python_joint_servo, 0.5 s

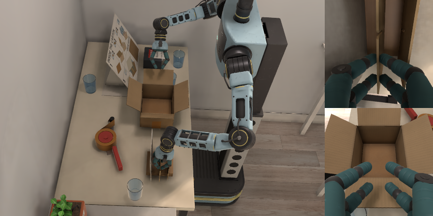R joints 8 47 -27 113 83 -71 29, 383 -117 239, -1 69 -72, 100 2 0, 19, tips 19 -18 131, 19 17 131, -19 17 131, -19 -17 131. L joints -18 59 -11 105 -132 65 -160, 355 396 105, 13 0 -99, -99 1 -13, 0, tips 19 7 132, 19 -9 132, -19 -8 132, -19 8 132. Torso joints 857. Base. Camera 411 1319 1609, -3 -64 -77, -100 -2 6
right.servo_j([0.138, 0.816, -0.464, 1.973, 1.442, -1.239, 0.497])
right.gripper.move(0.019)
right.move_thumb(0.019, -0.018, 0.131)
right.move_index(0.019, 0.017, 0.131)
right.move_middle(-0.019, 0.017, 0.131)
right.move_ring(-0.019, -0.017, 0.131)
left.servo_j([-0.316, 1.025, -0.188, 1.830, -2.297, 1.130, -2.792])
left.gripper.move(0.000)
left.move_thumb(0.019, 0.007, 0.132)
left.move_index(0.019, -0.009, 0.132)
left.move_middle(-0.019, -0.008, 0.132)
left.move_ring(-0.019, 0.008, 0.132)
torso.move(0.857)
base.move(0.000, 0.000, 0.000)

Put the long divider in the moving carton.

right.move_thumb(0.019, -0.018, 0.132)
left.servo_j([-0.398, 1.116, -0.086, 1.940, -2.217, 1.160, -2.743])
left.move_thumb(0.019, -0.007, 0.123)
left.move_index(0.019, 0.015, 0.118)
left.move_middle(-0.019, 0.014, 0.118)
left.move_ring(-0.019, -0.014, 0.118)
